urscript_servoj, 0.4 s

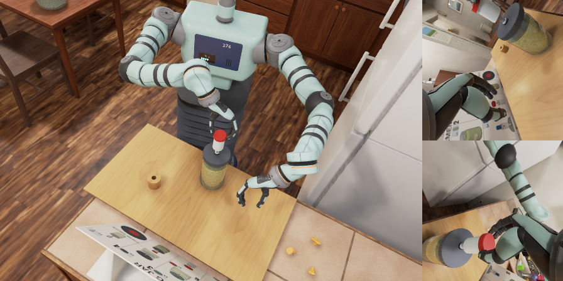R joints 89 22 -46 82 106 -90 6, 485 108 1197, 27 1 -96, 0 100 1, 36, tips 13 14 104, 18 62 105, 3 63 105. L joints 80 53 -58 53 137 -81 -59, 649 249 1117, 37 2 -93, -5 100 0, 33, tips 13 -16 105, 18 -62 105, 3 -62 105. Torso joints 318. Base. Camera 1126 164 1930, -63 -8 -77, -24 97 10
servoj([1.5487, 0.3798, -0.8016, 1.4313, 1.8571, -1.5748, 0.1020]) # right
rq_move(141) # right
set_thumb([0.013, 0.014, 0.104]) # right
set_index([0.018, 0.062, 0.105]) # right
set_middle([0.003, 0.063, 0.105]) # right
servoj([1.3920, 0.9166, -1.0090, 0.9269, 2.3859, -1.4086, -1.0310]) # left
rq_move(152) # left
set_thumb([0.013, -0.016, 0.105]) # left
set_index([0.018, -0.062, 0.105]) # left
set_middle([0.003, -0.062, 0.105]) # left
set_torso([0.318])
set_base([0.000, 0.000, 0.0000])

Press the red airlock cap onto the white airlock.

servoj([1.5426, 0.3790, -0.8037, 1.4342, 1.8514, -1.5706, 0.1004]) # right
rq_move(195) # right
set_thumb([0.015, 0.043, 0.095]) # right
set_index([0.017, 0.044, 0.100]) # right
set_middle([0.003, 0.052, 0.101]) # right
servoj([1.3923, 0.9154, -1.0090, 0.9245, 2.3862, -1.4093, -1.0319]) # left
set_thumb([0.013, -0.016, 0.104]) # left
set_index([0.018, -0.063, 0.105]) # left
set_base([0.000, 0.000, 0.0002])
